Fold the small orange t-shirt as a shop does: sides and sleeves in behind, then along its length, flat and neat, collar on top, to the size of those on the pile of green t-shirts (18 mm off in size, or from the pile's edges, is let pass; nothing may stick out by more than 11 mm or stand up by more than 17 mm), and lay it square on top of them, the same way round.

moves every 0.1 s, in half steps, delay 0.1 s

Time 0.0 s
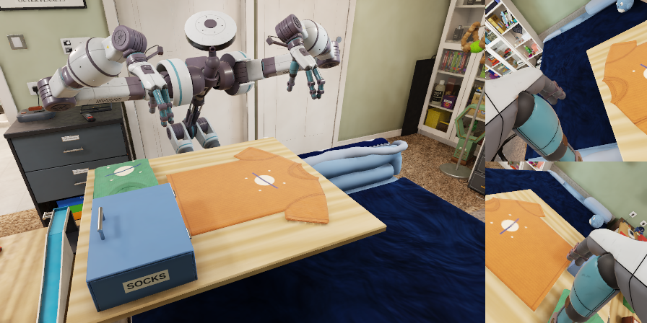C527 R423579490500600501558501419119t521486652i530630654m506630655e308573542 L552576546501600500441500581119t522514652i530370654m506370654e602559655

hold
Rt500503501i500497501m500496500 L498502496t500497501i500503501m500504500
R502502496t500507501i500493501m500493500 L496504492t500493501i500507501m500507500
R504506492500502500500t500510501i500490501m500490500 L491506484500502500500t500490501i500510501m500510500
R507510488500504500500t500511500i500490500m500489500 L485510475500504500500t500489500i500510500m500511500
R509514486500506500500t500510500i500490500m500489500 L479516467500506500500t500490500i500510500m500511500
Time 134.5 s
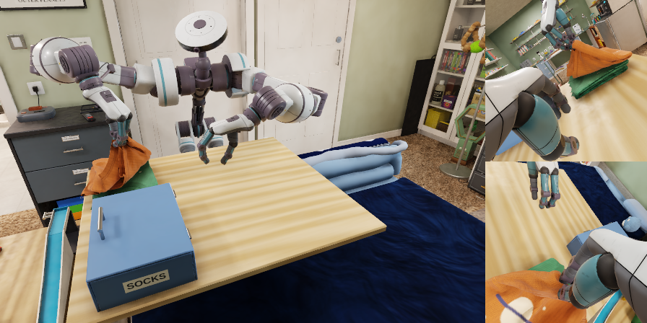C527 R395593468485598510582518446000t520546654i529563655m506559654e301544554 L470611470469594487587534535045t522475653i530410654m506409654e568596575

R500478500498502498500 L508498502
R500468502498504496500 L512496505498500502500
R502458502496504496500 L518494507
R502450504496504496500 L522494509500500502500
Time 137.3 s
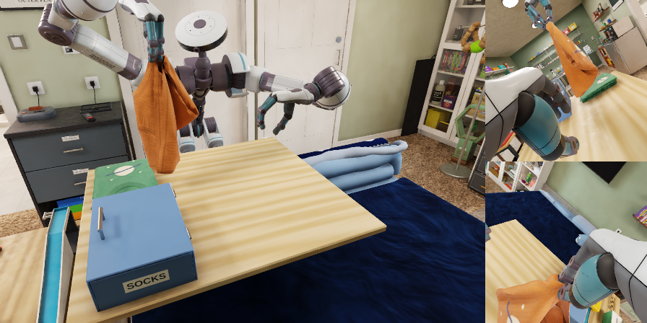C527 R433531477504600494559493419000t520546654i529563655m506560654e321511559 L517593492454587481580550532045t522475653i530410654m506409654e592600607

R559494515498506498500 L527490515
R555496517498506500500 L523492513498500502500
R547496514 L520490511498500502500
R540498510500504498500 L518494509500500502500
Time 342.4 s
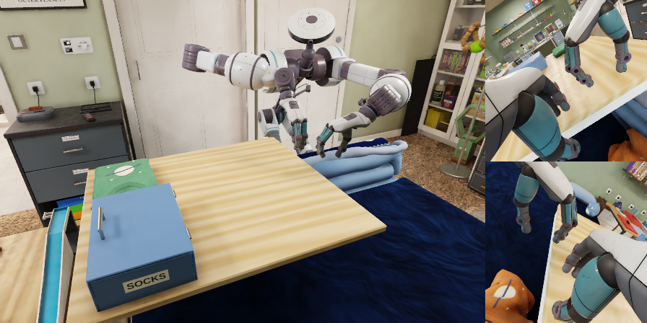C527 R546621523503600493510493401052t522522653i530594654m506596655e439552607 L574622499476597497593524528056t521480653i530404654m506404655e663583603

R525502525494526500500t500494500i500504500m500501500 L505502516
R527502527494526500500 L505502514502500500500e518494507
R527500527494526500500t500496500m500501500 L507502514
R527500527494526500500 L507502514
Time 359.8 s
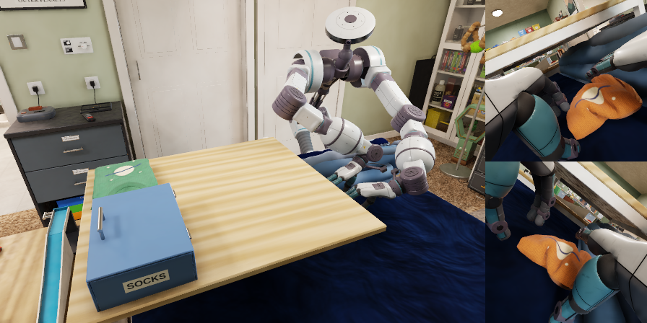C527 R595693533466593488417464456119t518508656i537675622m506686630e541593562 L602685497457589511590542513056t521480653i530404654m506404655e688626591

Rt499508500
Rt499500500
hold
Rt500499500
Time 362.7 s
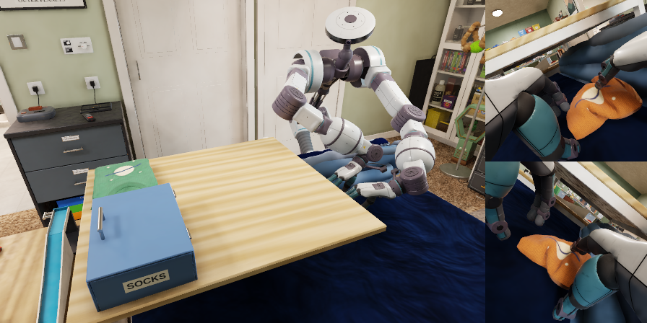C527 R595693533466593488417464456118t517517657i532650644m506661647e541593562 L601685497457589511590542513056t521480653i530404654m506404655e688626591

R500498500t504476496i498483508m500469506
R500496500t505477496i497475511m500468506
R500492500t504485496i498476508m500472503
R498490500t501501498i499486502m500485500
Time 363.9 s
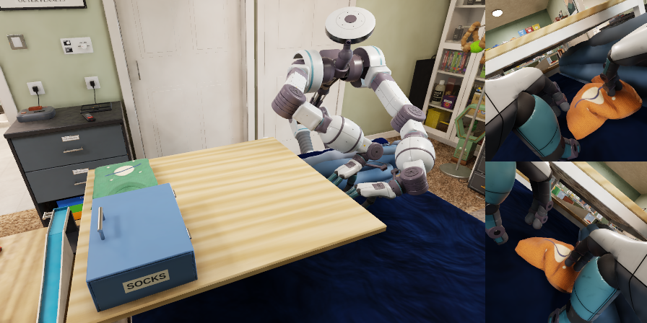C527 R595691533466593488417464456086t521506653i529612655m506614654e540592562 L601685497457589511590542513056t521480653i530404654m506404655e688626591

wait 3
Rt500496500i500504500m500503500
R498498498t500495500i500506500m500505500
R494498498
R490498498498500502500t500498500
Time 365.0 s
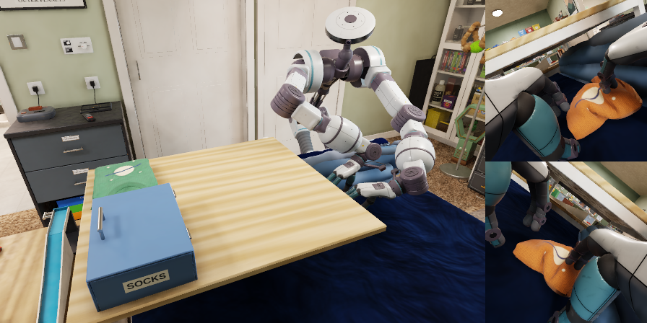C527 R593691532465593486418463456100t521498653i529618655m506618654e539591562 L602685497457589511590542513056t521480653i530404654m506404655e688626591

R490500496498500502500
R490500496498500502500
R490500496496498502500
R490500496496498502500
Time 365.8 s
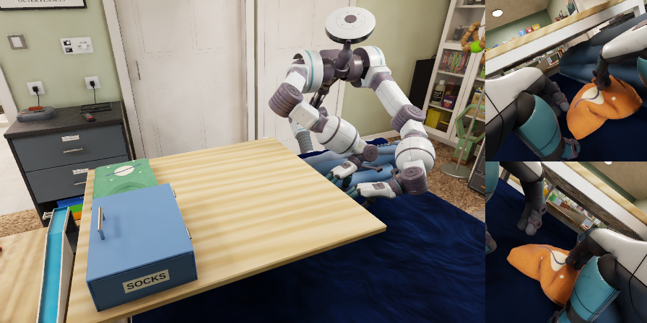C527 R588691530462591482420459457100t521498653i529618655m506618654e538591563 L601685497457589511590542513056t521480653i530404654m506404655e688626591

R490506496498500502500
R492508496
R494506496498500504500
R492506496
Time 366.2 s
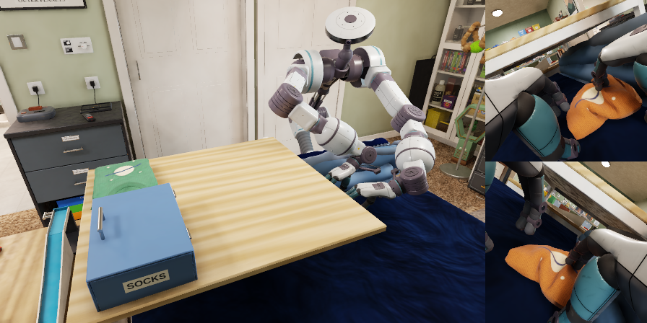C527 R587692529461590481420457458100t521498653i529618655m506618654e537591563 L601685497457589511590542513056t521480653i530404654m506404655e688626591

R492506496
R490504496500500502500
R490502496498500504500
R490500494
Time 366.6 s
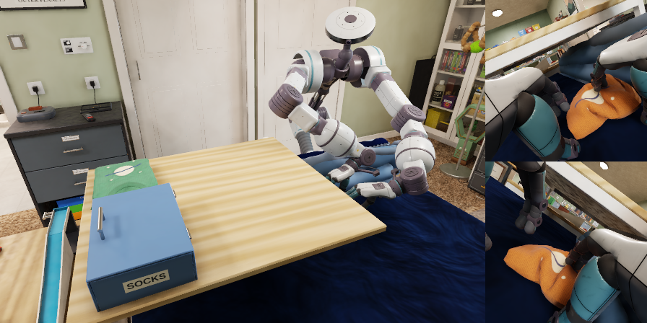C527 R585693528459589481421455458100t521498653i529618655m506618654e537592563 L602685497457589511590542513056t521480653i530404654m506404655e688626591

R490500494498500502500
R490500494498500502500
R490500496498500504500
R490500496
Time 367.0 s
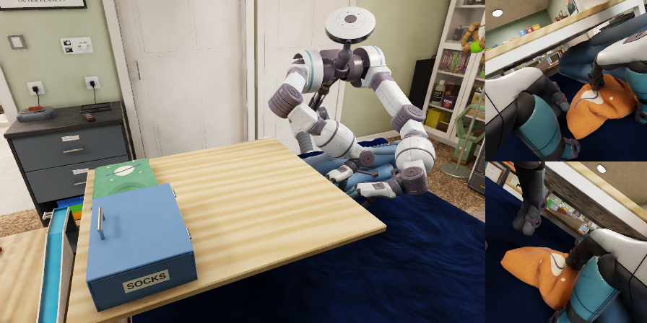C527 R583693526458588479422453459100t521498653i529618655m506618654e537591563 L602685497457589511590542513056t521480653i530404654m506404655e688626591

R490500496500500502500
R488500493500500502500
R488500493
R490500496498500504500
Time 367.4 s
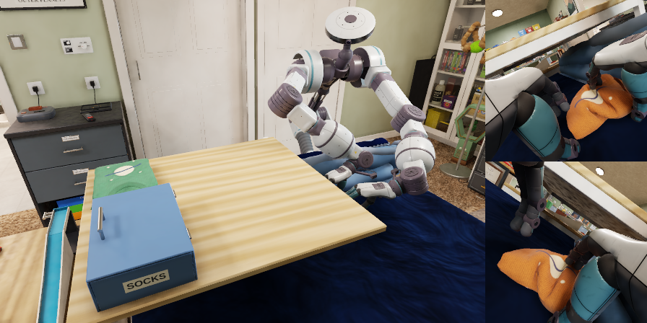C527 R580693525456587479423451459100t521498653i529618655m506618654e537591563 L602685497457589511590542513056t521480653i530404654m506404655e688626591

R490498496
R492498496
R494498498
R496500500
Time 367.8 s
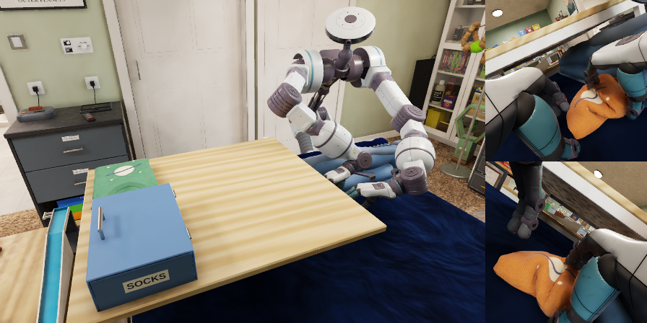C527 R578692524455586478424450460100t521498653i529618655m506618654e536591563 L602685497457589511590542513056t521480653i530404654m506404655e688626591

hold
hold
hold
R502502500t500502500i500499500m500498500
Rt500506500i500496500m500494500
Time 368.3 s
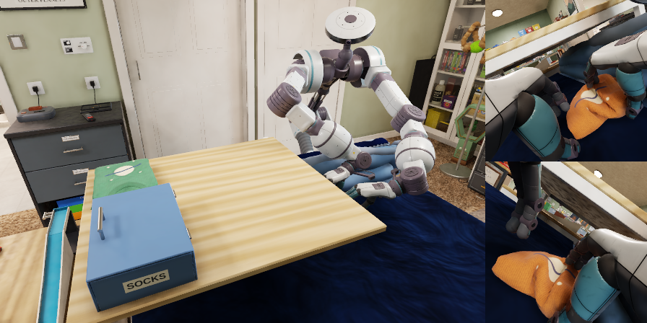C527 R578692524455586478424450460100t521498653i529618655m506618654e536591563 L602685497457589511590542513056t521480653i530404654m506404655e688626591

R502498500t500509500i500492500m500491500
Rt500510500i500490500m500490500
R500494500t500511500i500489500m500490500
R500494500t500511500i500489500m500489500
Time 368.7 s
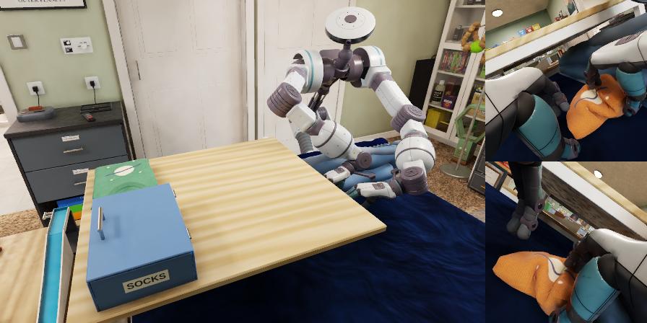C527 R578692524455586478424450460080t521508653i529609655m506608654e536591563 L602685497457589511590542513056t521480653i530404654m506404655e688626591

R500492500t500509500i500490500m500495500
R500494500t500503500i500496500m500495500
R500494500t500502500i500497500
R500494500t500503500i500497500m500498500
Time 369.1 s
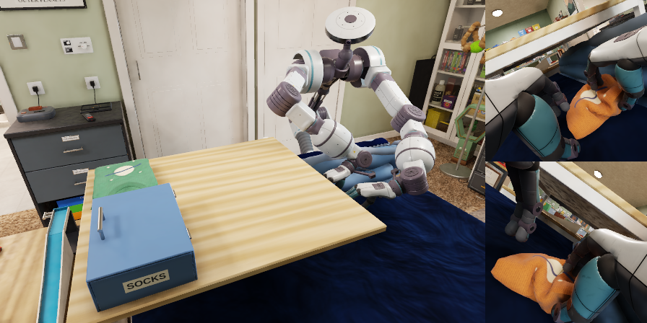C527 R578691524455586478424450460062t521517653i529599655m506599654e536590563 L602685497457589511590542513056t521480653i530404654m506404655e688626591

R500494500t501513499i500490499m500496499
R500494500t501522497i500485498m500492499
R500494500t500498500i500503500m499500500
R500494500m500503501
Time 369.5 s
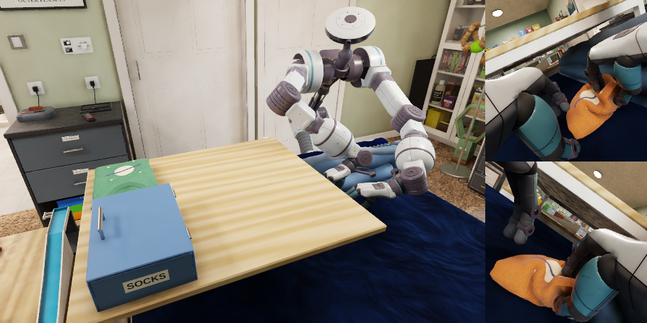C527 R578690524455586478424450460038t522532652i529587654m506593654e535589563 L602685497457589511590542513056t521480653i530404654m506404655e688626591

Rm500504501
hold
R502500500
R500500500t500503500i500499500m500499500
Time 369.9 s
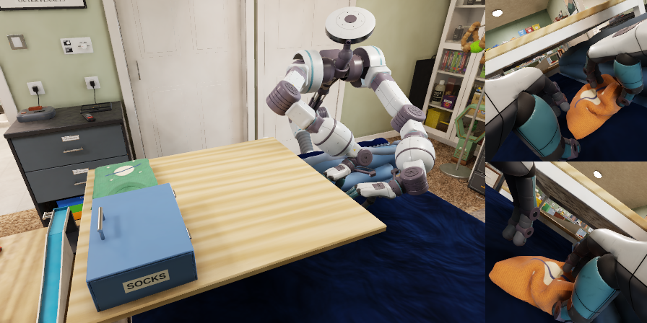C527 R578689524455586478424450460058t521519653i529597655m506597655e535588563 L601685497457589511590542513056t521480653i530404654m506404655e688626591

R502502500t500506500i500495500m500495500
R504502502m500495500
R506502502500500498500t500504500i500495500m500495500
R504502502t500504500i500495500m500495500
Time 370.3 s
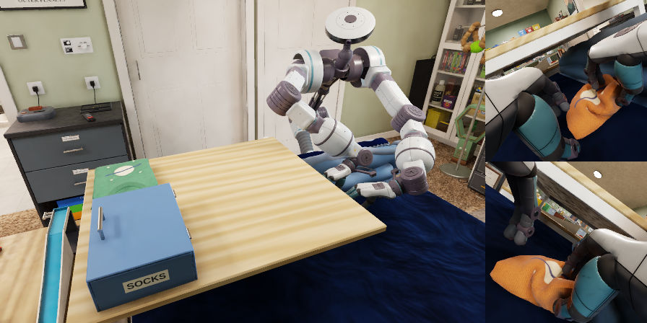C527 R579689524455586478424450460048t521524653i529593655m506592655e535589563 L601685497457589511590542513056t521480653i530404654m506404655e688626591

R504502502i500495500m500495500
R504502502t500503500i501495500m500495500
R506500502t500504500i501495500m500495500
R504500502t500504500i500495500m500495500
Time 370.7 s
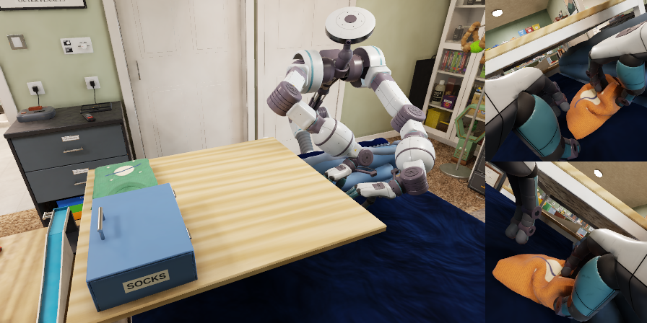C527 R580690525455587478423450460039t522528653i530587655m506586655e536589563 L601685497457589511590542513056t521480653i530404654m506404655e688626591

R504500502t500504500i500495500m500495500
R504502502t500504500i500495500m500495500
R506502502502500498500t500504500i500495500m500495500
R506500502t500505500i500495500m500495500
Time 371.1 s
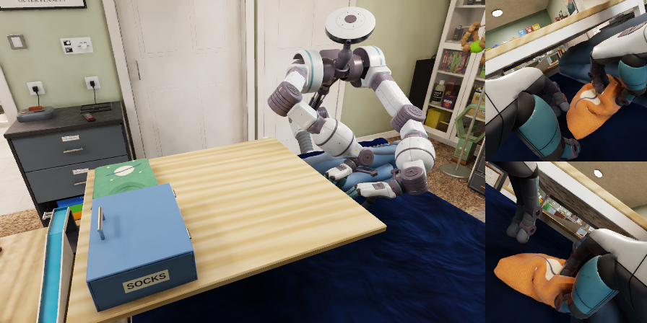C527 R581690525455587478423450460028t522532653i530580655m506580655e537589563 L601685497457589511590542513056t521480653i530404654m506404655e688626591

R506500502t500505500i500495500m500495500
R506500502t500505500i500495500m500495500
R504502502t499505500i500494500m500495500
R504502502t499505500i500494500m500494500
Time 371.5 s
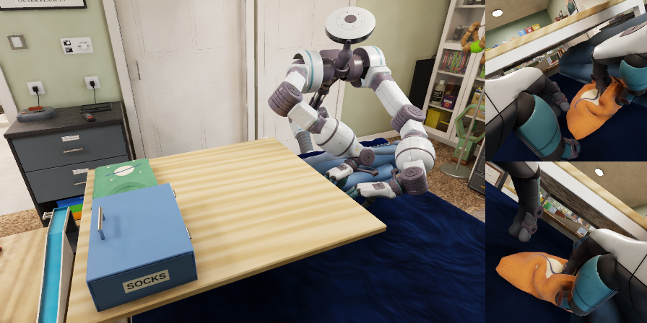C527 R582690526456587479423451459016t522538653i530574655m506574655e537590563 L602685497457589511590542513056t521480653i530404654m506404655e688626591

R506502504t500505500i500494500m500494500e510494496
R506500504t500506500i500494500m500494500
R506500502t500507499i500493499m500494499
R504502502t500508499i500492499m500493499
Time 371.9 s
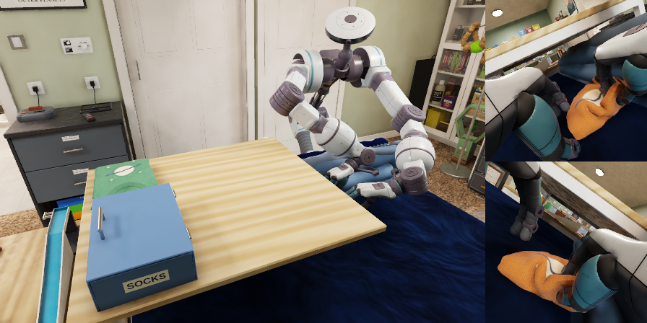C527 R583690527456587479423451459007t521541654i530569656m506568656e539589562 L602685497457589512590542513056t521480653i530404654m506404655e688626591

Rt500504499i500492499m500493499
Rt501513497i499491497m500495498
Rt502526492i499484494m501491495
Rt504537487i498480491m501489494
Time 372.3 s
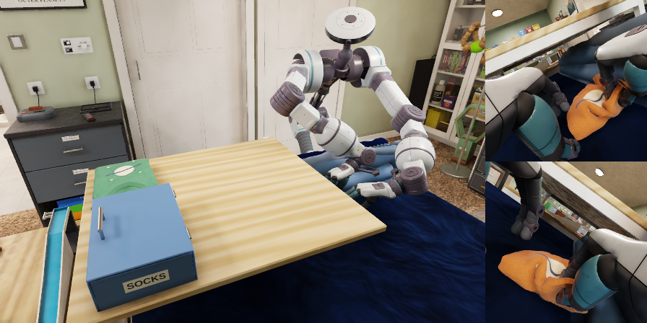C527 R583690527456587479423451459005t521539655i530563655m506565656e539589562 L601685497457589511590542513056t521480653i530404654m506404655e688626591

Rt504538486m501488494
hold
hold
Ri494485493
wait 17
Lt500503500i500498500m500498500
R500500500500500498500 L498502502t500505500i500496500m500496500
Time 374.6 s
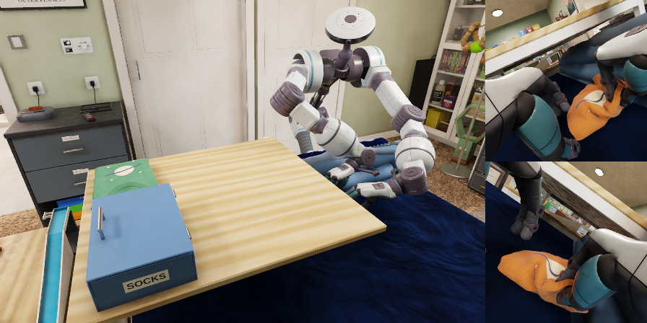C527 R583690527456587479423451459003t520539655i533559654m506565656e539589562 L601685497457589511590542513056t521480653i530404654m506403655e688626591

L498504504500500502500t500504500
R500500500498498498500 L496508504
R500500500498498498500 L496510504498500502500
L494510506498500504500
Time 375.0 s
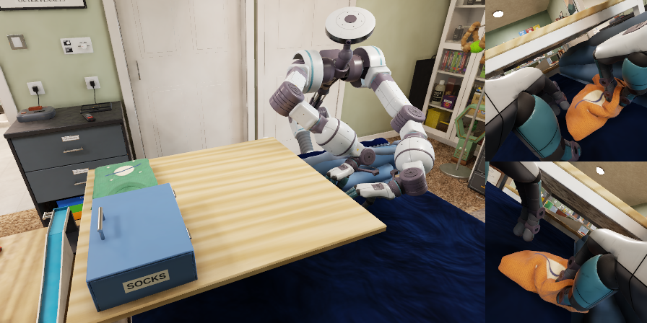C527 R584690527457588478422452459003t520539655i533559654m506565656e538589562 L601686498456589511589543513064t521484653i530400654m506400655e688627592

R500500500498500498500 L494508506
L494508504500502502500
L494508504500502502500
R500500502500498498500 L492510504500500504500
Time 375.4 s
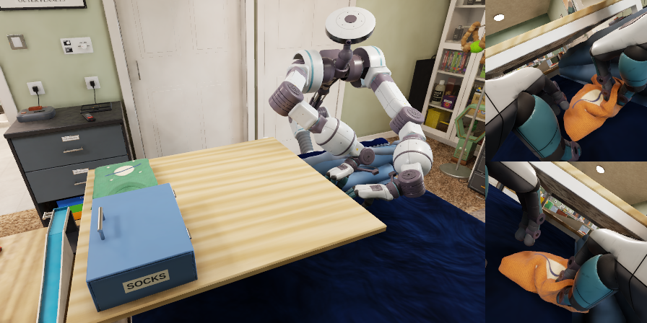C527 R584690527458588477422453460003t520539655i533559654m506565656e538589562 L600688499454588511589545511064t521484653i530400654m506400655e688629592

L494510504498500504500
R500498500 L494508504
L492508502500500502500
R500500500498500498500 L492510502500500504500
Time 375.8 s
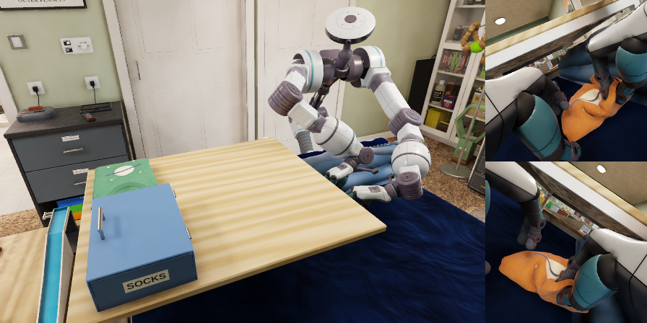C527 R584690527459588477422453459003t520539655i533559654m506565656e537589563 L598690500452587510588547511064t521484653i530400654m506400655e687631593

L492510502
L494508502498500502500
L494508502498500502500
L494510502500500502500
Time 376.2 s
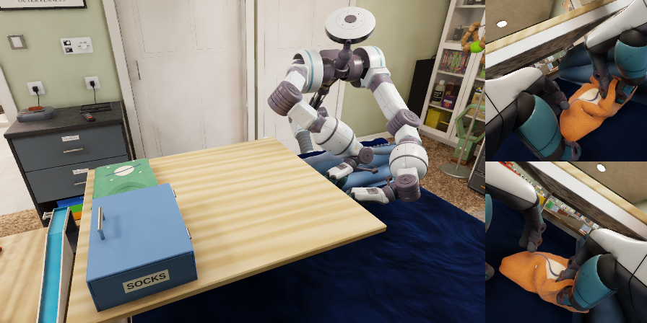C527 R583690527460589476421454459003t520539655i533559654m506565656e537589563 L596692500450586510587549510064t521484653i530400654m506400655e685632593

L492510500500500502500
L492508500500500502500
L490508500500500504500
L490506500
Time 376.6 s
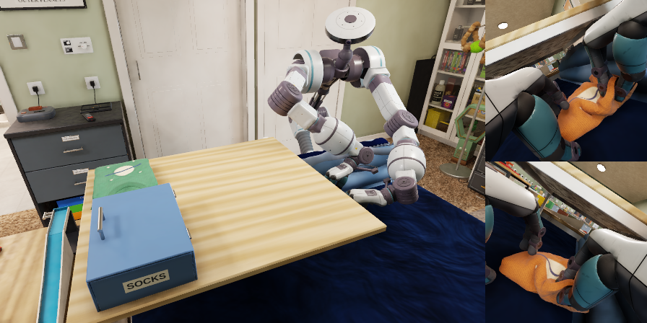C527 R584690527460589476421454459003t520539655i533559654m506565656e537589563 L595694500449585510586550510064t521484653i530400654m506400655e683633594

L490506500500500502500
L490504498
L488502497500500502500
L488500499
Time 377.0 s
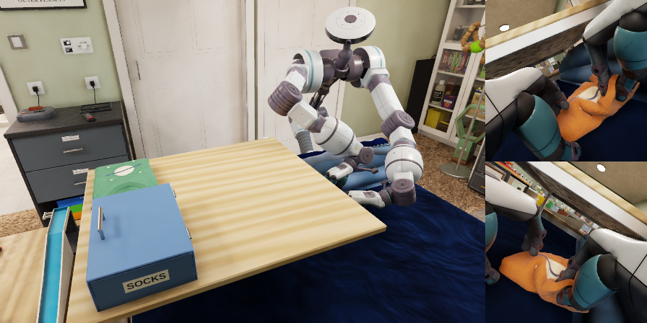C527 R584690527460589476421454459003t520539655i533559654m506565656e537589563 L592695500447585510585552510064t521484653i530400654m506400655e679634594

L488502499500500502500
L488500499
L486500499
L488500497
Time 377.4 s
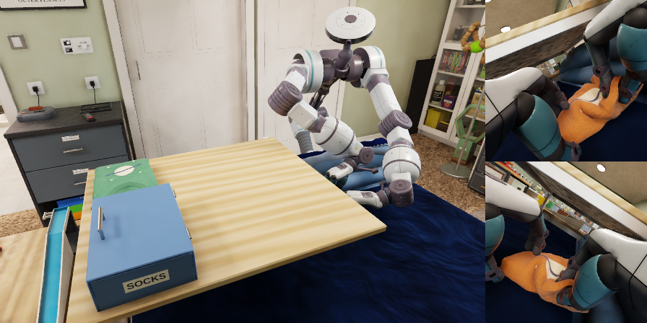C527 R584690527460589476421454459003t520539655i533559654m506565656e537589563 L590695500447584510584553510065t521485653i530400654m506400655e675633594

L488500497
L488498497
L490500500
L494500500e496492498
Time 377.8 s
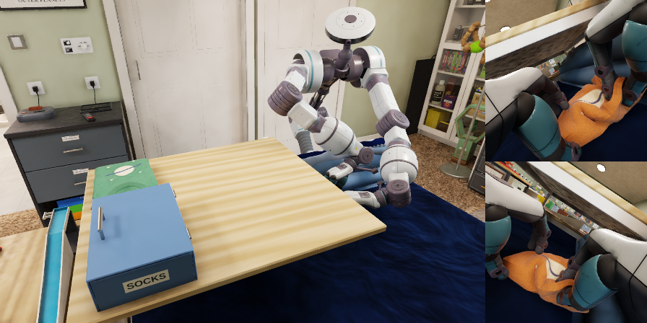C527 R584690527460589476421454459003t520539655i533559654m506565656e537589563 L587695499446584510584553510064t521485653i530400654m506400655e672633593

L496500500e500492498
hold
hold
hold
R500496500 L504500500
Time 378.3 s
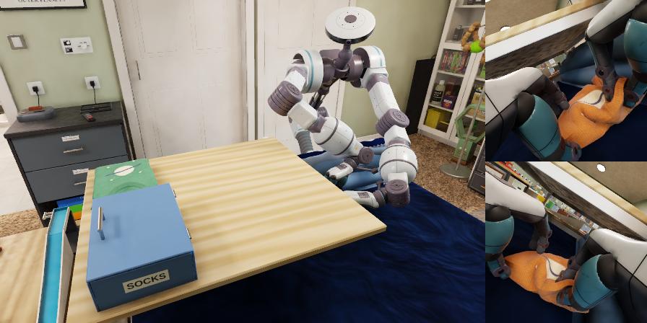C527 R584690527460589476421454459003t520539655i533559654m506565656e537589563 L587695499446584510584553510064t521485653i530400654m506400655e671631593

R500494500 L506502500
R500488502502500500500 L508502502498500502500
R500484502 L508504502
R500480502502500498500 L510504502
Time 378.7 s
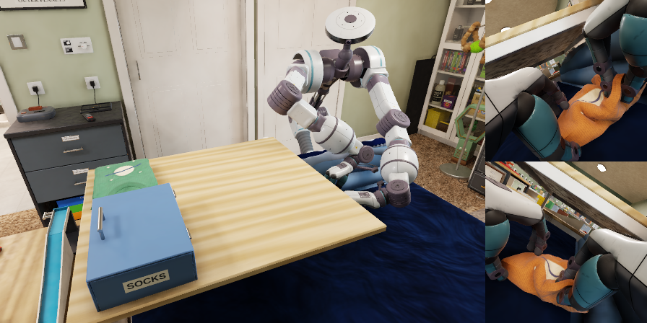C527 R583689527460589477421454459003t520539655i533559654m506565656e536588563 L588695499446584509584553510064t521484653i530400654m506400655e673632593

R500480502 L508502502
R498480504502500498500
R500478504
R500478502502500498500 Lt500503500
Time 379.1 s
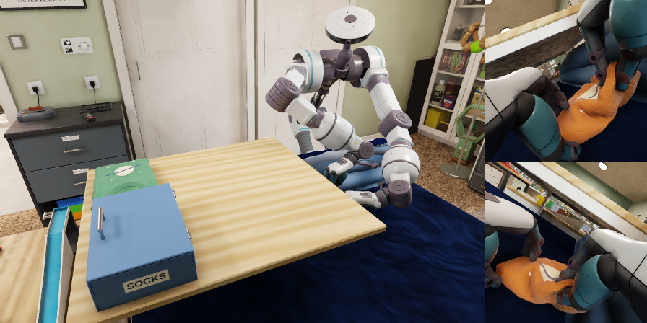C527 R583684528461590478421455458003t520539655i533559654m506565656e534585564 L589695500446584509584554510062t521483653i530400654m506400655e675633593

R500478502504500498500
R500480502
R500478502 Lt501504500
R500478502502500498500
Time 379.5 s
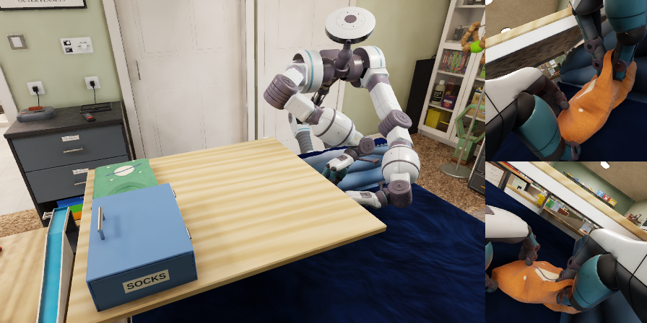C527 R583680528462590479420457458003t520539655i533559654m506565656e532582564 L589695500446584509584554510063t521483653i530400654m506400655e675633593

R500480502
R500482502502500498500
R500482502502500500500 Lt500504500
R500484502502500500500
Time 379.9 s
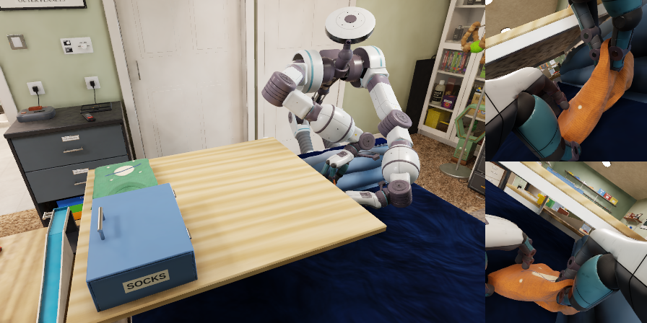C527 R583676529464591480420459457003t520539655i533559654m506565656e530579565 L589695500446584509584554510063t521483653i530400654m506400655e675633593

R500490502
hold
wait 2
Lt500504501
hold
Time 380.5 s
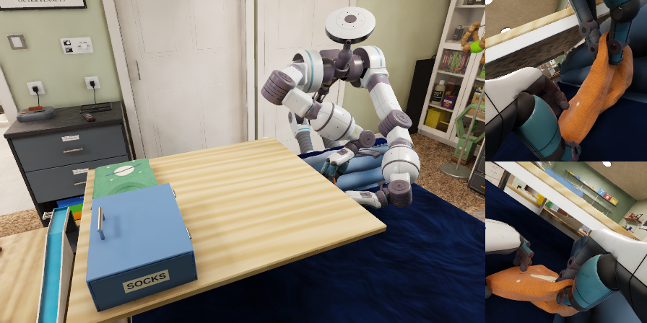C527 R583674529464591481420459457003t520539655i533559654m506565656e529578566 L589695500446584509584553510063t521484653i530400654m506400655e675633593

hold
R500496500
R502492498502500498500 Lt500505500
R502488498 L500502502
R502486498500502496500 L500502504t500505499
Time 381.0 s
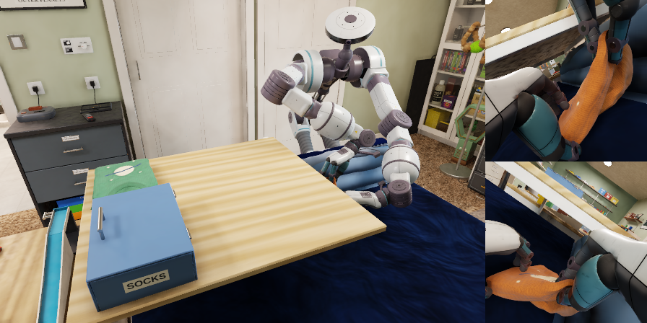C527 R584673529464592482419460456003t520539655i533559654m506565656e529577566 L589695500446584509584553510064t521484654i530400654m506400655e675633593

R502484498500502496500 L500502504502500500500
R502482496502500496500 L498502504
R502486496 L498500504t501505500
R502490498 L500500504t502504500
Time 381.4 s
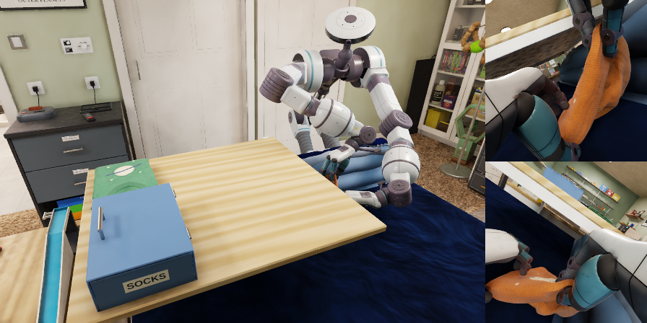C527 R584670528467593482418462457003t520539655i533559654m506565656e527575566 L589695500446584509584553510065t520485653i530400654m506400655e676633594

R502494500 L498502504
R502496500500500498500 L496502502
L494502502t503503501
L492500502
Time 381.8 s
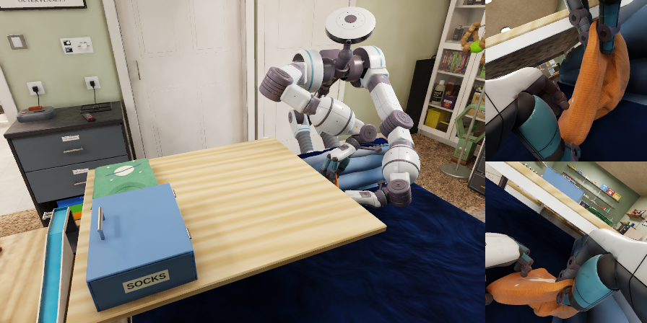C527 R584668528467593483418463457003t520539655i533559654m506565656e527574567 L589695501446584509584553510066t520486653i530400654m506400655e677634594

L490502502t504501501
L488504501500500500500t503501500
L486502501t501495500i500502500m500502500
L486504501t501491500i500505500m500503500
